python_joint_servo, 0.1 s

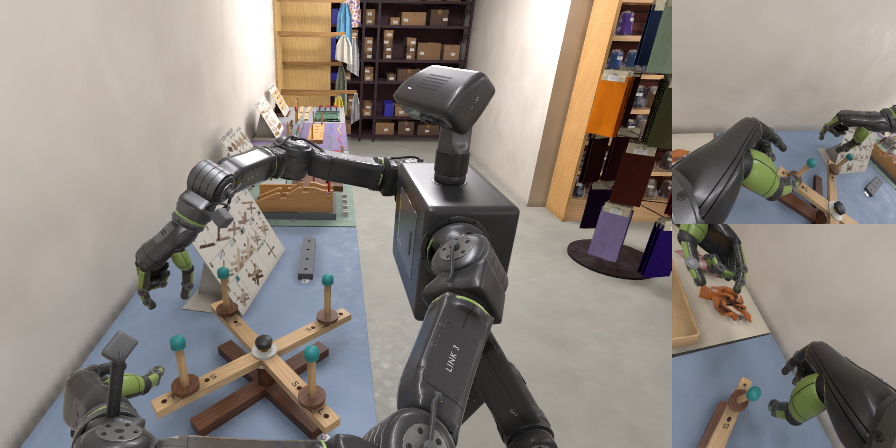R joints 103 -3 -89 66 -103 66 -138, 556 151 325, 0 0 -100, 85 52 0, 26, tips 15 18 125, 15 75 125, 7 44 74, -10 40 66, -22 39 59. L joints 58 61 -34 64 128 -77 7, 536 349 341, -18 -88 -43, -98 20 1, 24, tips 15 -19 125, 15 -74 126, 6 -43 74, -10 -40 66, -21 -39 60. Torso joints 460. Base. Camera 288 811 772, -4 -91 -42, -100 4 1
right.servo_j([1.795, -0.045, -1.552, 1.149, -1.789, 1.159, -2.412])
right.gripper.move(0.026)
right.move_thumb(0.015, 0.018, 0.125)
right.move_index(0.015, 0.075, 0.125)
right.move_middle(0.007, 0.044, 0.074)
right.move_ring(-0.010, 0.040, 0.066)
right.move_little(-0.022, 0.039, 0.059)
left.servo_j([1.004, 1.060, -0.598, 1.126, 2.232, -1.349, 0.120])
left.gripper.move(0.024)
left.move_thumb(0.015, -0.019, 0.125)
left.move_index(0.015, -0.074, 0.126)
left.move_middle(0.006, -0.043, 0.074)
left.move_ring(-0.010, -0.040, 0.066)
left.move_little(-0.021, -0.039, 0.060)
torso.move(0.460)
base.move(0.000, 0.000, 0.000)

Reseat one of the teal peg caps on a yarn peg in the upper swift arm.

right.servo_j([1.789, -0.045, -1.557, 1.154, -1.795, 1.153, -2.406])
right.move_thumb(0.014, 0.019, 0.124)
right.move_middle(0.006, 0.043, 0.074)
right.move_little(-0.021, 0.039, 0.059)
left.servo_j([0.995, 1.054, -0.601, 1.132, 2.232, -1.336, 0.116])
